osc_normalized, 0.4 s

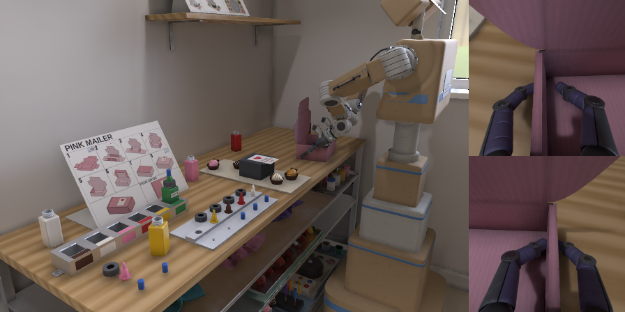R 478 -125 23, 74 13 -66, 18 -98 1, 4, tips 0 -6 145, 0 14 146. L 439 85 28, 74 14 -66, 19 -98 0, 28, tips 0 22 146, 0 -23 147. Base. Camera -286 1677 578, 56 -77 -31, -81 -58 -1

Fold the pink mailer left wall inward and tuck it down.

[0.000, 0.000, 0.000, 0.000, 0.000, 0.000, 1.00, 0.000, 0.000, 0.000, 0.000, 0.000, 0.000, -0.005, 0.010, 0.000, 0.000, 0.000, 0.000, 0.56, 0.000, 0.000, 0.000, 0.000, 0.009, -0.004, 0.000, 0.000, 0.000]
